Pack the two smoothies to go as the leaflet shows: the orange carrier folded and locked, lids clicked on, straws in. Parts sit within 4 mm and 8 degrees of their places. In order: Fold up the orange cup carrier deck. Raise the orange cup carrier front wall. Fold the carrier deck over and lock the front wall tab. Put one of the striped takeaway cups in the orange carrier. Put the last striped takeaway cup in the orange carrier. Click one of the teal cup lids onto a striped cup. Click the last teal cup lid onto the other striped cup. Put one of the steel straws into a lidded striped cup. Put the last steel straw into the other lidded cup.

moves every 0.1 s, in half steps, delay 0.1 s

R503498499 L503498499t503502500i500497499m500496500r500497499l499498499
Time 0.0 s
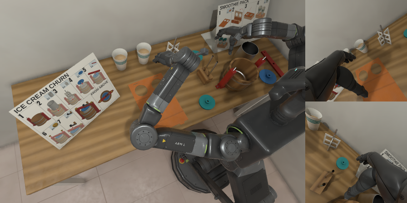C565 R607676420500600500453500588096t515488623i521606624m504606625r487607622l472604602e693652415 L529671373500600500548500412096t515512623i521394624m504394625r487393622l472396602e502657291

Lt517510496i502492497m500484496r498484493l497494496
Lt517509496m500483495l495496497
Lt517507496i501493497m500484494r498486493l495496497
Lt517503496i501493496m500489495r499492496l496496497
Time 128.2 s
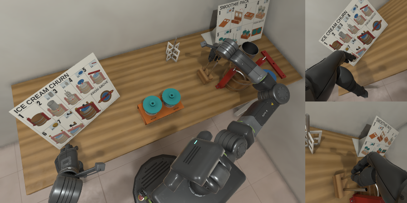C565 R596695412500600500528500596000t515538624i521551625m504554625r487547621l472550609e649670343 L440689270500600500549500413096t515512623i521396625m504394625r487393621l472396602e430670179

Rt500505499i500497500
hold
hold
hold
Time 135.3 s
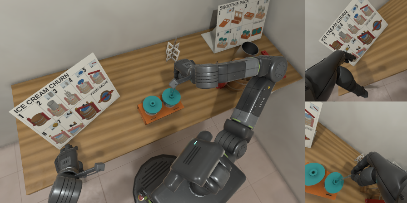C565 R538662354502600508465493593000t516538624i521549625m504553626r487547621l472549609e620632351 L440689270500600500549500413096t515512623i521396625m504394625r487393621l472396602e430670179

R502514501
R502512501
R500508500
hold
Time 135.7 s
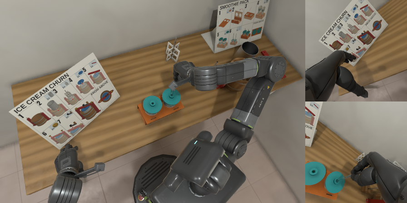C565 R538665355502600508465493593000t516538624i521549625m504553626r487547621l472549609e620634352 L440689270500600500549500413096t515512623i521396625m504394625r487393621l472396602e430670179

hold
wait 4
Rt498505498
hold
hold
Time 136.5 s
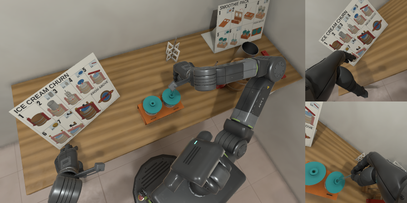C565 R538665355502600508465493593000t515538624i521549625m504553626r487547621l472549609e620634352 L440689270500600500549500413096t515512623i521396625m504394625r487393621l472396602e430670179

hold
hold
hold
R502510501
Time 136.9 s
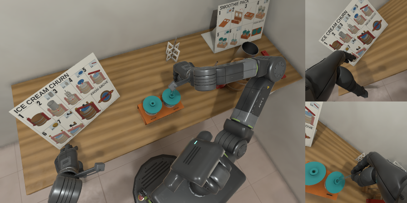C565 R538665355502600508465493593000t515537624i521549625m504553626r487547621l472549609e620634352 L440689270500600500549500413096t515512623i521396625m504394625r487393621l472396602e430670179

R502520501497500501500
R502530501e506510502
R502534501e508508501
R502544501
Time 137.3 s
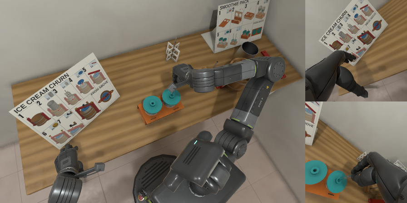C565 R538671355501600507465494594000t515537624i521549625m504553626r487547621l472549609e621635353 L440689270500600500549500413096t515512623i521396625m504394625r487393621l472396602e430670179

R503554499
R503558499
R502558501
R502556501
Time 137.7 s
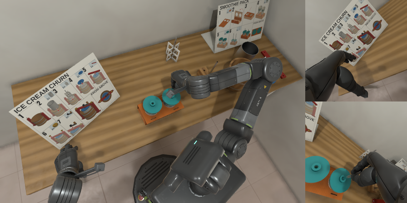C565 R538684355501600507465494594000t515537624i521549625m504553626r487547621l472549609e621640355 L440689270500600500549500413096t515512623i521396625m504394625r487393621l472396602e430670179

R502552501
R501542498
R501530498
R500522500e499502502
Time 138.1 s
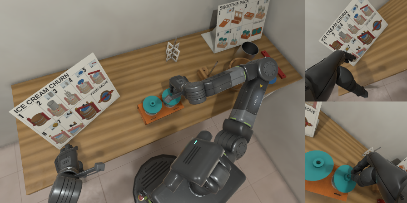C565 R538693355501600507465494594000t515537624i521549625m504553626r487547621l472549609e620644357 L440689270500600500549500413096t515512623i521396625m504394625r487393621l472396602e430670179

R502518501
R500510500
hold
R503500499
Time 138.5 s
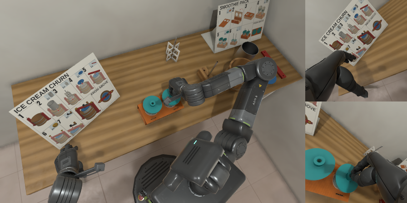C565 R538696355501600507465494594000t515538624i521549625m504553626r487547621l472549609e620644357 L440689270500600500549500413096t515512623i521396625m504394625r487393621l472396602e430670179

hold
Rt499505499
Rt500502500i500499500m500498499
Rt500499500i500501500m500501500
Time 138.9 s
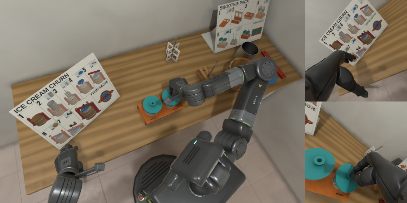C565 R538696355501600507465494594000t515537624i521549625m504553626r487547621l472549609e620644357 L440689270500600500549500413096t515512623i521396625m504394625r487393621l472396602e430670179

Rr500501500l500501500
Rt500498500i500503501m500502500r500502500l500502500
Rt500498500i500507502m500502500r500503500l500503500
Rt500496500i501510502m500504500r500505500l500505500
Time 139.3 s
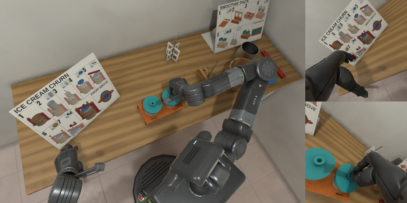C565 R538696355501600507465494594003t515535625i521550626m504555626r487549621l472551609e620644357 L440689270500600500549500413096t515512623i521396625m504394625r487393621l472396602e430670179

Rt500491500i501516500m500511499r500513500l500514500
Rt500487500i501524497m500513499r500516500l500518500
Rt500491500i499515498m500511499
R500498500t500497500i499507499m500505500r500510500l500508500
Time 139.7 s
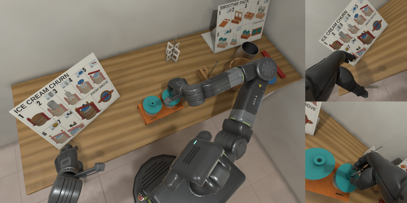C565 R538696355501600507465494594031t515523625i522571624m504568625r487564621l473568609e620644357 L440689270500600500549500413096t515512623i521396625m504394625r487393621l472396602e430670179

Rt500501500i499499501
Rl500502500
R500488500
R502474501i500499500
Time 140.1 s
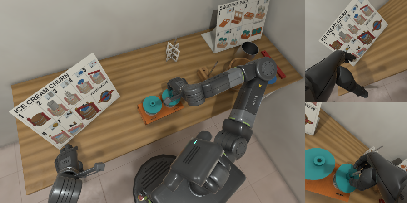C565 R538695355501600507465494594031t515524625i521570625m504569625r487570621l473572609e620644357 L440689270500600500549500413096t515512623i521396625m504394625r487393621l472396602e430670179

R503460499
R501452498
R500450500
R502454501
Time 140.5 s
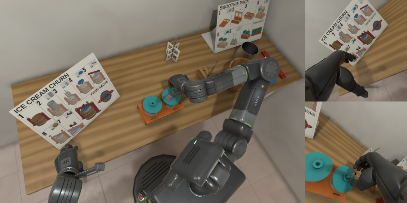C565 R538686355501600507465494594030t515524625i521569625m504569625r487570621l473572609e621641356 L440689270500600500549500413096t515512623i521396625m504394625r487393621l472396602e430670179

R502470501
R500488500
R500496500
hold
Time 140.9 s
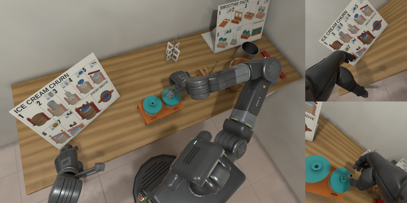C565 R538682355501600507465494594030t515524625i521569625m504569625r487570621l473572609e621640355 L440689270500600500549500413096t515512623i521396625m504394625r487393621l472396602e430670179

hold
hold
R517500511t500502500r500499500l500499500
R535500525497502501500t500501500i500499500m500499500e541524489
R557498541497504501500
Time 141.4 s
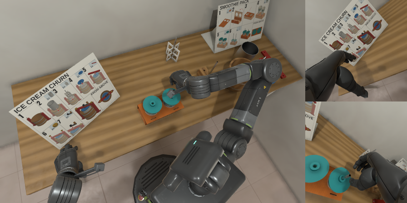C565 R541682357501600506466495594029t515525625i521569625m504569625r487569621l473571609e625643354 L440689270500600500549500413096t515512623i521396625m504394625r487393621l472396602e430670179

R574496552497504501500
R587498562497504501500
R590498565498506499500
R592498566498506499500
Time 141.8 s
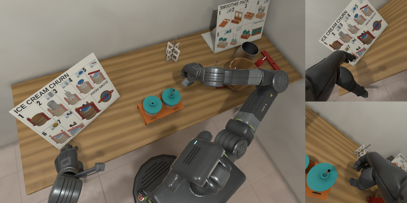C565 R559682370501600504469496595028t515525625i521568625m504568625r487569621l473571609e642657348 L440689270500600500549500413096t515512623i521396625m504394625r487393621l472396602e430670179

R590498565498504499500
R591498568497506501500
R590498565
R589498567498506499500
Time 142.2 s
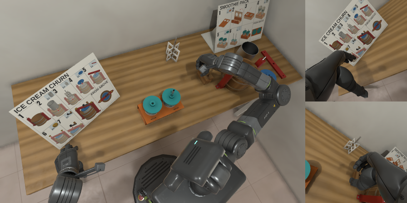C565 R578682384500600502472498596028t515525625i521568625m504568625r487569621l473571609e652671340 L440689270500600500549500413096t515512623i521396625m504394625r487393621l472396602e430670179

R588498565498506499500
R584498563498506499500
R576496556500504500500
R556496543500504500500
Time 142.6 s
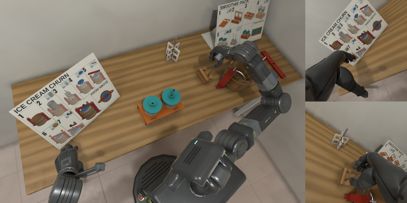C565 R596681397500600500476500597028t515525625i521568625m504568625r487569621l473571609e655676336 L441689270500600500549500413096t515512623i521396625m504394625r487393621l472396602e430670179

R538498529
R518498514
hold
hold
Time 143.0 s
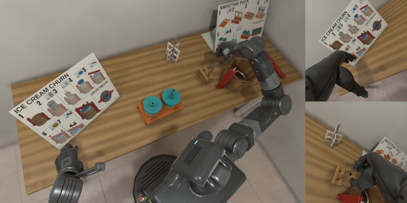C565 R601681401500600500477500597028t515525625i521568625m504568625r487569621l473571609e656677335 L441689270500600500549500413096t515512623i521396625m504394625r487393621l472396602e430670179

hold
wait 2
R496498498
hold
hold
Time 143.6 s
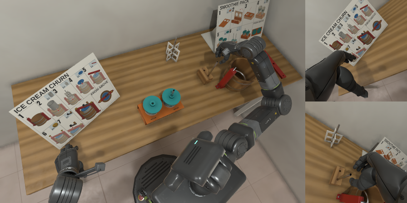C565 R601681401500600500477500597028t515525625i521568625m504568625r487569621l473571609e656677335 L441689270500600500549500413096t515512623i521396625m504394625r487393621l472396602e430670179

hold
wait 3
R495516502
R494538504e504516491
R495550502e508524486
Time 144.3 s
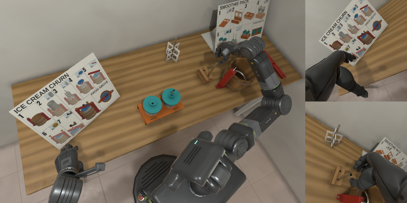C565 R600684401500600500477500597028t515525625i521568625m504568625r487569621l473571609e656678334 L441689270500600500549500413096t515512623i521396625m504394625r487393621l472396602e430670179

R498548499e509524484
R501540498
R500530500
R498514499
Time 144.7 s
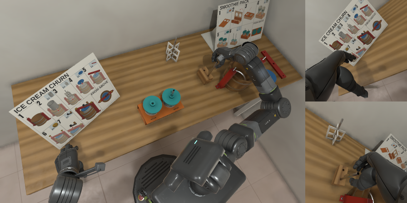C565 R600694401500600500477500597028t515525625i521568625m504568625r487569621l473571609e658682331 L441689270500600500549500413096t515512623i521396625m504394625r487393621l472396602e430670179

R498504499
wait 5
Rt500501500i500499500m500499500l500499500
Rt500505500i500495500m500495500r500496501l500495500
Rm500495500
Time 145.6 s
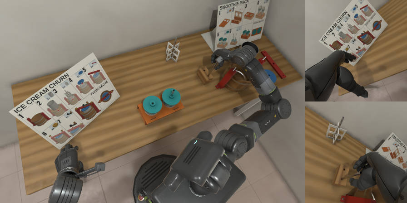C565 R600695402500600500477500597027t515526625i521568625m504568625r487569621l473571609e658682331 L441689270500600500549500413096t515512623i521396625m504394625r487393621l472396602e430670179

Rt500505500i500495500m500495500r500495500l500495500
Rt500505500i500495500m500495500r500494500l500495500
Rt500505500i500495500m500495500r500494500l500495500
Rt500505500i500495500m500495500r500495500l500495500
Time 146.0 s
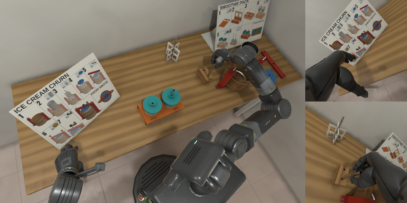C565 R600695402500600500477500597014t515532625i521561625m504561626r487562622l473564609e658682331 L441689270500600500549500413096t515512623i521396625m504394625r487393621l472396602e430670179

Rt500505500i500495500m500495500r500494500l500495500
Rt500505500i500495500m500495500r500494500l500495500
Rt500505500i500495500m500494500r500494500l500494500
Rt500501500i500495500m500497500r500495500l500494500
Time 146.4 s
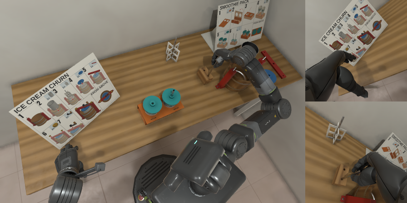C565 R600695402500600500477500597003t516538625i521555626m504555626r487555622l473558609e658682331 L441689270500600500549500413096t515512623i521396625m504394625r487393621l472396602e430670179

Rt500505498i500498499m500499499r500496500l500495500
Rt500506497
Rt500509498i500497499m500497499r500496499l500496500
Rt500507499m500496499
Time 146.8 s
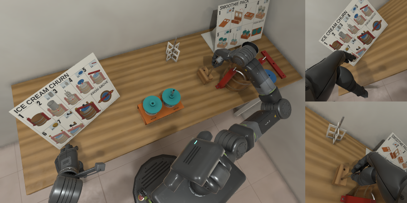C565 R600695402500600500477500597001t516539624i521554626m504555626r487550622l473552610e658682331 L441689270500600500549500413096t515512623i521396625m504394625r487393621l472396602e430670179

Rt500506499
hold
hold
R500478500
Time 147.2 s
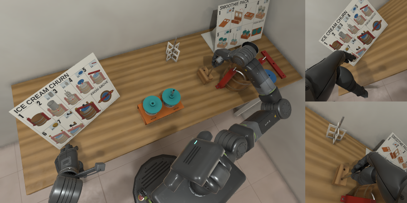C565 R600695402500600500477500597000t516540625i521553626m504555626r487547621l473549610e658682331 L441689270500600500549500413096t515512623i521396625m504394625r487393621l472396602e430670179

R500456500
R498438499
R496428498
R496422498
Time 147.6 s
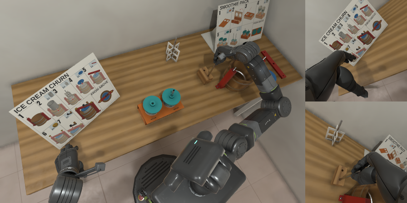C565 R600685402500600500477500597000t516540625i521553626m504554626r487547621l473549610e656677335 L441689270500600500549500413096t515512623i521396625m504394625r487393621l472396602e430670179

R495418496500498500500
R487408490500494500500
R475396483500490500500
R466388477500486500500
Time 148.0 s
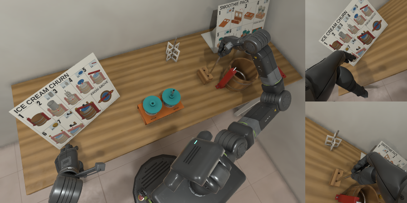C565 R598667400500600500474500597000t516540625i521553626m504554626r487547621l473549610e650668341 L441689270500600500549500413096t515512623i521396625m504394625r487393621l472396602e430670179

R460390472499484497500e460426529
R443406461501484498500e464426520
R426424448500482500500t499506498
R413454438500482500500
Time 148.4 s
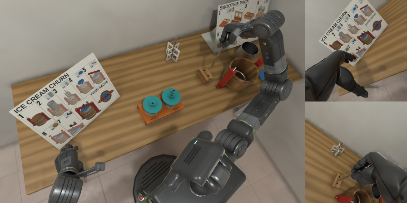C565 R588646393500600500463500593000t516540625i521553626m504554626r487547621l473549610e642653346 L440689271500600500549500413096t515512623i521396625m504394625r487393621l472396602e430670179

R404476434500482500500i499497498
R400492433500482500500
R401498431499484502500e466462510
R401500431499484502500e464460509
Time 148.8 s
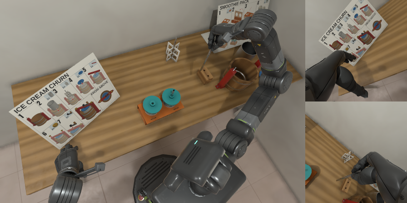C565 R568641379501600501451500587000t516540625i521553625m504554626r487547621l473549610e635645349 L440689270500600500549500413096t515512623i521396625m504394625r487393621l472396602e430670179

R402498429497482501500e455456509
R401498431498482499500e448456511
R401500431500484500500e442456508
R403500431499484502500e439456507
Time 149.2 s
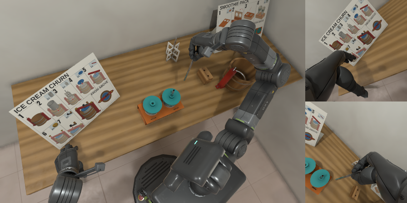C565 R546641364501600500441501580000t516540625i521553625m503554626r487547621l473549610e624635351 L440689270500600500549500413096t515512623i521396625m504394625r487393621l472396602e430670179

R403500431499482502500e435458505
R403506431499482502500e431462504
R407520433499480502500e433472505
R420542443499478502500e444488509
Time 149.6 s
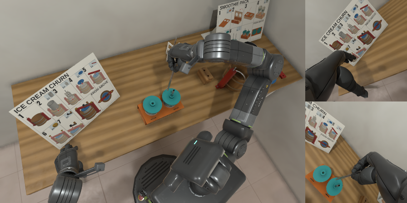C565 R525643349501600500431500572000t516540625i521553625m503554626r487547621l473549610e609627352 L440689270500600500549500413096t515512623i521396625m504394625r487393621l472396602e430670179

R438560457499480502500
R463562474499484502500
R484548487499488502500
R497524497
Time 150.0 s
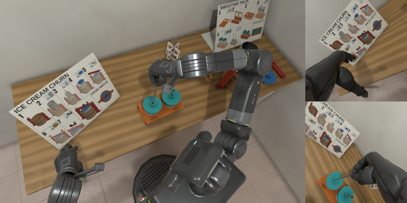C565 R513654341500600500422500562000t516540625i521553625m503554626r487547621l473549610e603629355 L440689270500600500549500413096t515512623i521396625m504394625r487393621l472396602e430670179

hold
R504500502500500500500
hold
hold
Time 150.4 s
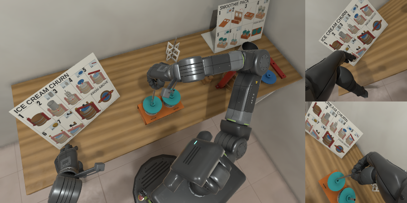C565 R513657341500600500421500561000t516540625i521553625m503554626r487547621l473549610e603630355 L440689270500600500549500413096t515512623i521396625m504394625r487393621l472396602e430670179

hold
hold
hold
hold
hold
hold
hold
R503498499
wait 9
R504504502506500500500
R506510502512500498500
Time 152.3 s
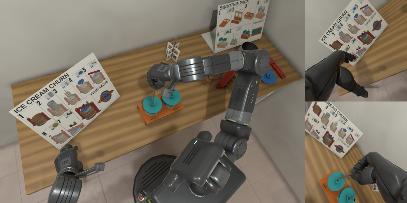C565 R513657341500600502421499561000t516540625i521553625m503554626r487547621l473549610e603630355 L440689270500600500549500413096t515512623i521396625m504394625r487393621l472396602e430670179

R508516501512500498500
R506516500
R504510502i500497500m501495498
R502502501502500501500
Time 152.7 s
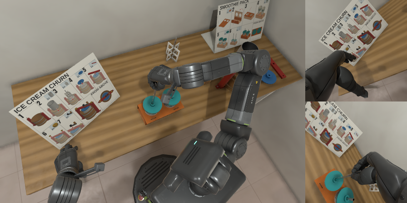C565 R514660342501600507421497561000t516540625i521553625m504554626r487547621l473549610e604630356 L440689270500600500549500413096t515512623i521396625m504394625r487393621l472396602e430670179

hold
hold
hold
hold
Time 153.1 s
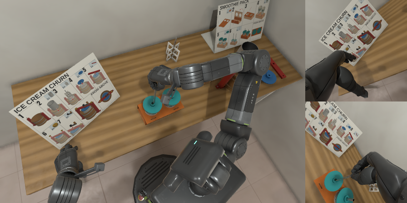C565 R514660342501600507421496561000t516540625i521553626m504554626r487547621l473549610e604630355 L440689270500600500549500413096t515512623i521396625m504394625r487393621l472396602e430670179

R504498500
R506498500
hold
hold
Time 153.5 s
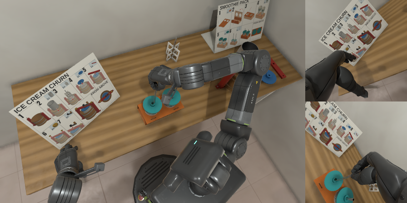C565 R514660342501600507421496561000t516540625i521553626m504554626r487547621l473549610e604630356 L440689270500600500549500413096t515512623i521396625m504394625r487393621l472396602e430670179

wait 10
R500498500498500504500
R501498498499500508500
hold
hold
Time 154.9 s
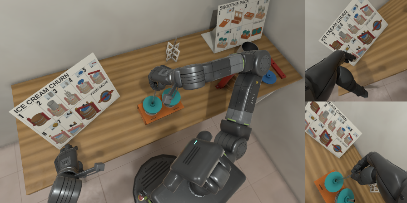C565 R514660342497600507421494561000t516540625i521553626m504554626r487547621l473549610e605631356 L440689270500600500549500413096t515512623i521396625m504394625r487393621l472396602e430670179

hold
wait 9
R502500501
R500506500
R500512500501500503500
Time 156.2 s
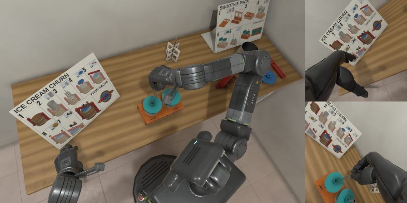C565 R514661342497600507421494561000t516540625i521553626m504554626r487547621l473549610e605632356 L440689270500600500549500413096t515512623i521396625m504394625r487393621l472396602e430670179

R502514501
R503516499
R503514499e503500499
R502512501
